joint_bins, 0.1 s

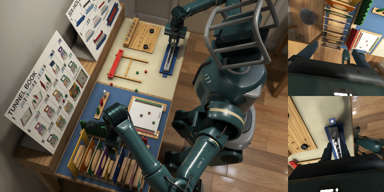R joints 86 90 -94 132 -95 83 -48, 305 -354 880, 0 1 -100, -100 1 0, 26. L joints 112 72 -85 105 -75 114 -144, 384 372 1084, -1 0 -100, 0 -100 0, 110. Torso joints 350. Base. Camera 223 770 2067, 11 -53 -84, -97 -26 4

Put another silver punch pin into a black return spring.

131 125 133 121 134 134 124 61 128 128 128 128 128 128 128 255 128 128 128 128
